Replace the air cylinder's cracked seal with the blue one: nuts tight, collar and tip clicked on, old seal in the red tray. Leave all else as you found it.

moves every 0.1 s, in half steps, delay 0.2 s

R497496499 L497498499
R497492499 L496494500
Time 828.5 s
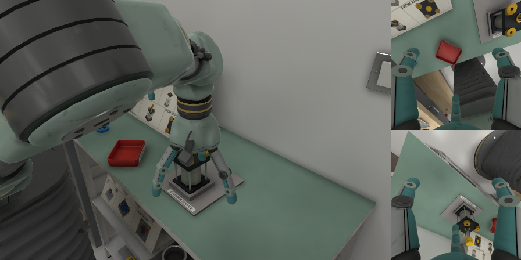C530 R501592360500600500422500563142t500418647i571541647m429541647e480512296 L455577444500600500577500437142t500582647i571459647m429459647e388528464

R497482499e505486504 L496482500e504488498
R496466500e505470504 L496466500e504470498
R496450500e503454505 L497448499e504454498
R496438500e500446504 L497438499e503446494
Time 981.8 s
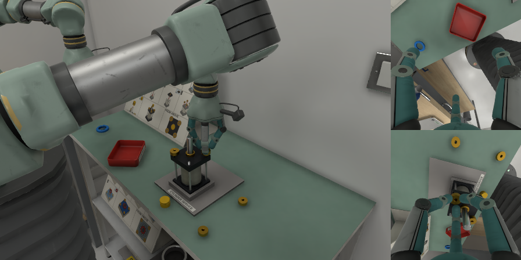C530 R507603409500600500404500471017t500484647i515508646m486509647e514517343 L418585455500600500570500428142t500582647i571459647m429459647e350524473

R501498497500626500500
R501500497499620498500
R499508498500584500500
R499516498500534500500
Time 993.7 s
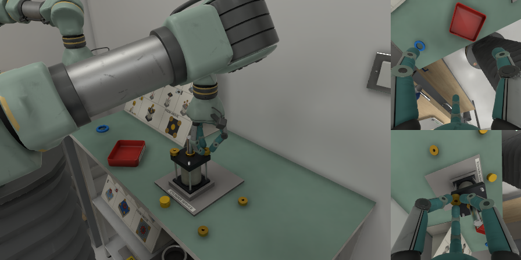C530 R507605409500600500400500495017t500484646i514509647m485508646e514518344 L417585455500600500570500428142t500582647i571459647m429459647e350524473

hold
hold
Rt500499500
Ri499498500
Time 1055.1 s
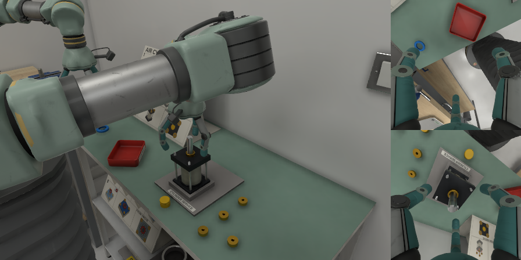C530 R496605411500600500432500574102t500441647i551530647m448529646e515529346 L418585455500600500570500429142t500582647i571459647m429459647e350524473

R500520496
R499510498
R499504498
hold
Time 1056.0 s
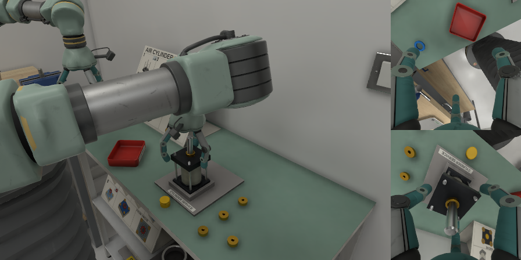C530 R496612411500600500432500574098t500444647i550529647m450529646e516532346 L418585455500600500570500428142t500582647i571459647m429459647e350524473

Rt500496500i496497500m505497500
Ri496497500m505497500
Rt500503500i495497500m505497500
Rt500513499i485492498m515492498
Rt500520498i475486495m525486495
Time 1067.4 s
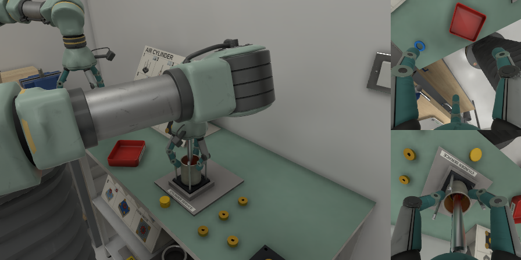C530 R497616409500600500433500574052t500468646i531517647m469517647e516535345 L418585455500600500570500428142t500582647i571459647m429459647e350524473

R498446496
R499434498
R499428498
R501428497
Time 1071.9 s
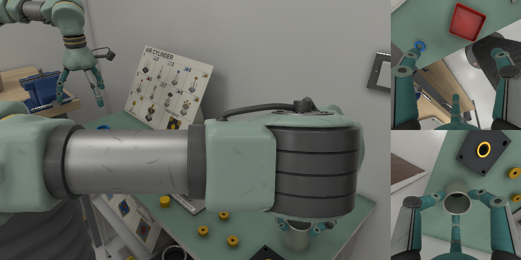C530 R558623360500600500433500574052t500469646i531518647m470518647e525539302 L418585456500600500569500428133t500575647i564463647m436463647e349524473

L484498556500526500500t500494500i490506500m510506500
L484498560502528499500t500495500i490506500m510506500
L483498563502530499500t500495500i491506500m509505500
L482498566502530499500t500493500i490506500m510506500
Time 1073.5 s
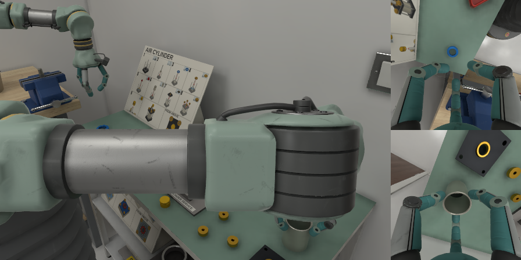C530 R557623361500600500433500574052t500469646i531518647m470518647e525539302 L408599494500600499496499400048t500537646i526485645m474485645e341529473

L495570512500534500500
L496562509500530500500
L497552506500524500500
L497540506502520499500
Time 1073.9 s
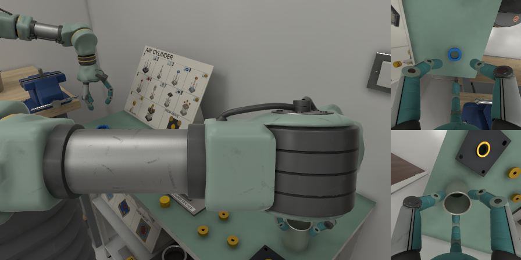C530 R557623361500600500433500574052t500469646i531518647m470518647e525539302 L407612496500600499475499403061t500539647i533481646m467481647e343534474

L496526505502514499500
L496516502
L498506501500504500500
L499502498
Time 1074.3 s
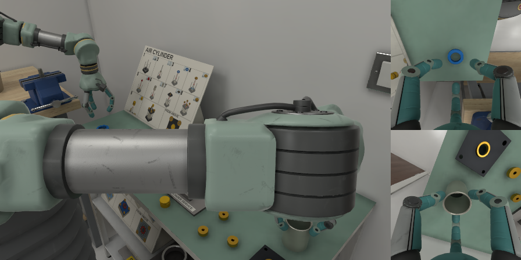C530 R557623361500600500433500574052t500469646i531518647m470518647e525539302 L407618498500600500466500406061t500539647i533481646m467481647e344537474

hold
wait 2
L499506498
L501516497
L500534496
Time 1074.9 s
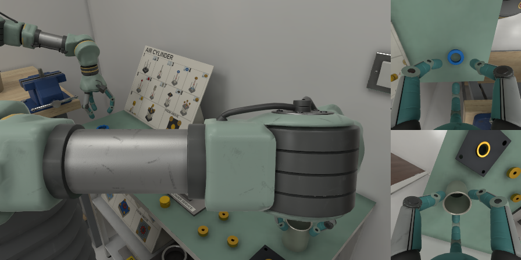C530 R557623361500600500433500574052t500469646i531518647m470518647e525539302 L407619497500600500465500406061t500539647i533481646m467481647e344537474

L500550496
L500560496
L501562497
L499554498
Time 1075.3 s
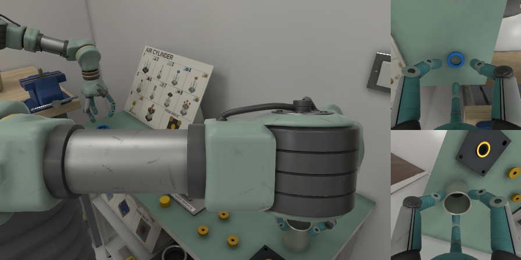C530 R557623361500600500433500574052t500469646i531518647m470518647e525539302 L407626497499600500465499406061t500539647i533481646m467481647e346542474

L497542499
L499528498
L499516498
L499508498
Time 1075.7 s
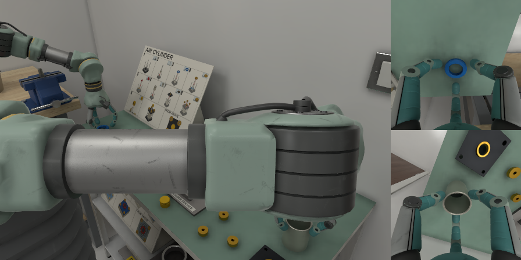C530 R557623361500600500433500574052t500469646i531518647m470518647e525539302 L407636497499600500465499406061t500539647i533481646m467481647e348546474

hold
hold
Lt500495500i497502501m503502501
Li496502500m504502500
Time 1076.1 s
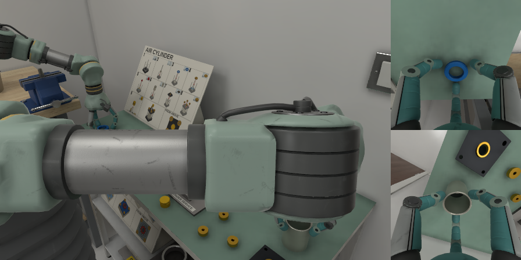C530 R557623360500600500433500574052t500469646i531518647m470518647e525539302 L408637497500600500465500406061t500539647i533481646m466481646e348547474

Lt500494500
Lt500494500i495502500m505502500
L496504497i496502500m505502500
Lt500494500i496502500
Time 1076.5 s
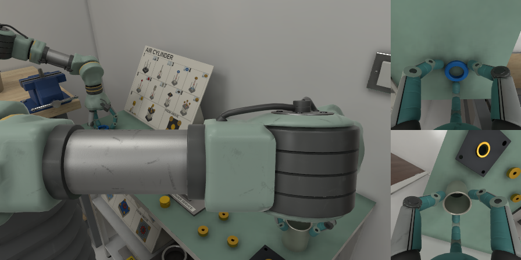C530 R557623360500600500433500574052t500469646i531518647m470518647e525539302 L408637497500600500465500406053t500533647i530483646m469482646e348547474

Lt500494500i496502500m504502500
Li496502500m504502500
Lt500498499i498501499m502502499
Lt500495498i494504498m507504498
L497504499t500494497i493504497m508505497
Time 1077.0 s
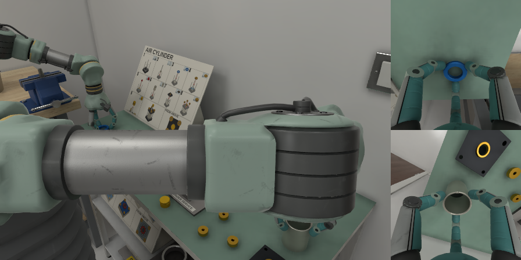C530 R557623360500600500433500574052t500469646i531518647m470518647e525539303 L408637497500600500465500406045t500529647i526485646m472484646e349547474

L496492497i494504498m507504498
L498480496t500494498
L505460488499496498500
L515446476499492498500
L522448464500488500500
L528456454500486500500
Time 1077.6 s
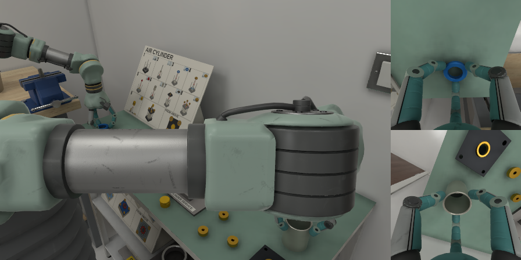C530 R557623361500600500433500574052t500469646i531518647m470518647e525539302 L408633496500600499466500406045t500528646i526485646m472483646e347544474

L535468446500482500500
L539476441500480500500
L541484436500478500500
L543488435500478500500
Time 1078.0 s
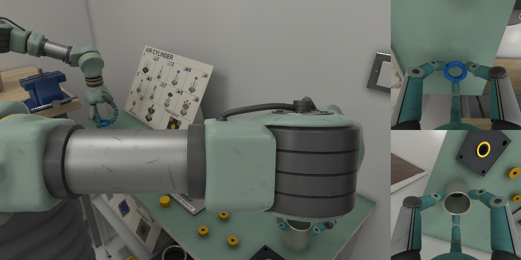C530 R557623361500600500433500574052t500469646i531518647m470518647e525539302 L414626488500600500475500403045t500528646i526485646m472483646e349541474

Rt500506498i485495496m515495495 L543492432500478500500
L546496428500478500500
L550498422500476500500
L554498418500474500500
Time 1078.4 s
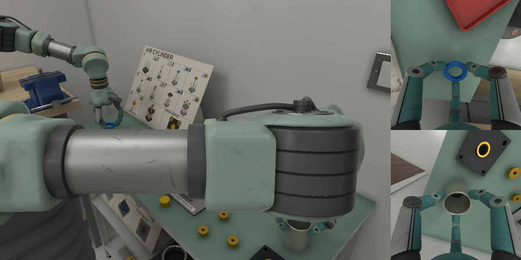C530 R557623361500600500433500574052t500469646i531518647m470518647e525539302 L422624477500600500489500401045t500528646i526485646m472483646e356542475

L557496414500474500500
L557496414499472498500
L556498412499472498500
L557498414499472498500
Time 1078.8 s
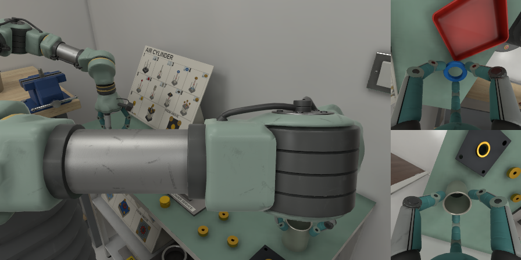C530 R557623361500600500433500574052t500469646i531518647m470518647e525539302 L432624463500600500505500400045t500528646i526485646m472483646e367544474

L555498415500474500500
L551498421500474500500
L547498426500476500500
L543500432500478500500
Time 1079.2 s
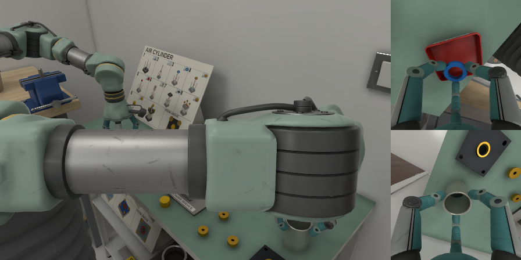C530 R557623361500600500433500574052t500469646i531518647m470518647e525539302 L443624448500600500521500402045t500528646i526485646m472483646e380547472

L543502435500480500500t500495499i493503498m506505498
L541504436499480498500
L536506440499480498500
L533508447499482498500
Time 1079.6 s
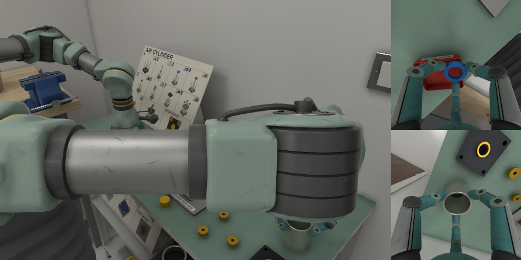C530 R557623360500600500433500574052t500469646i531518647m470518647e525539302 L451625435500600500535500406045t500529646i526485646m472484646e392550467

L529510456500484500500
L524514460500488500500
L519522467500490500500
L515528472500492500500
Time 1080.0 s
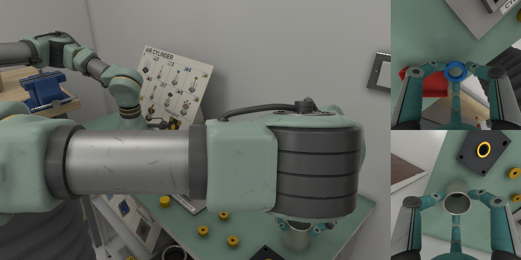C530 R558623360500600500433500574052t500469646i531518647m470518647e525539302 L457627426500600500545500411045t500529647i526484646m472484646e400553463

L510536484499494498500
L503538492
L499532498i494504498m507503498
L497524499
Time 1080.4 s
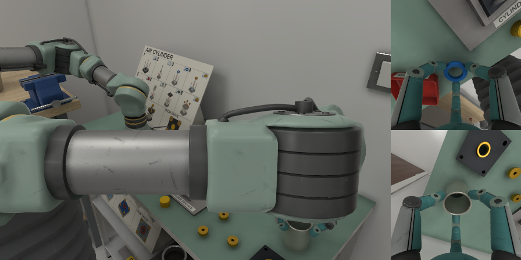C530 R558623360500600500433500574052t500469646i531518647m470518647e525539302 L460633422500600500549500413045t500529647i526484646m472484646e403558460

L497512499
hold
hold
hold
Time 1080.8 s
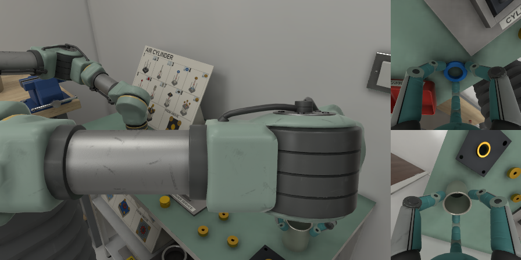C530 R558623360500600500433500574052t500469646i531518647m470518647e525539302 L461637422500600499549499413045t500529647i526485646m472484646e403560460

hold
L496498502
L495500503
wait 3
Rt500505499i489496497m512496497 L496498502501500502500t500496499i495502499m505503499
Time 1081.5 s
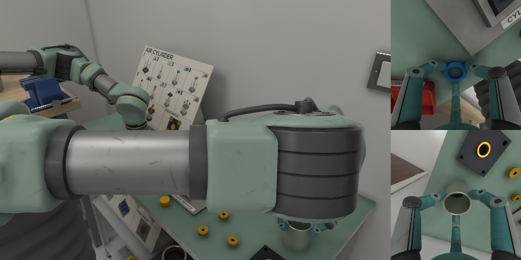C530 R558623360500600500433500574052t500469646i530518647m470518647e525539302 L460637422501600499549499413045t500529647i526485646m472484646e403560460

R496496500t500502499i496499499m504499499 L496496502t500499500i498501500m502501500
R496494500t500499500i501500500m499500500 Lt500501500i501500500m499500500
R497492499t500498500i502501500m498501500 L497494499t500502500i502499500m498499500
R497482499t500497500i503502500m498502500 L497486499t500503500i503498500m497498500
R496470502t500496500i503502500m497502500 L497474499t500504500i504498500m496498500
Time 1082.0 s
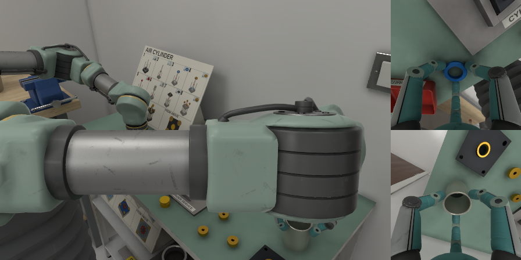C530 R557623360500600500433500574055t500467646i532519647m468518647e525539302 L460637422500600500549500413047t500530647i527484646m471483646e403560460

R489452506503500501500t500492500i505503500m495503500 L500456500t500513500i510494500m490494500
R483442511504500503500i503502500m497501500e498466501 L502442499500498500500t500520500i517490500m483491500
R470444520507500505500t500495500i502501500m498501500e500470504 L507432501500496500500t500525499i522487500m478488500
R459456530509500509500e499484503 L512430501500494500500t500526499i524486500m476486500
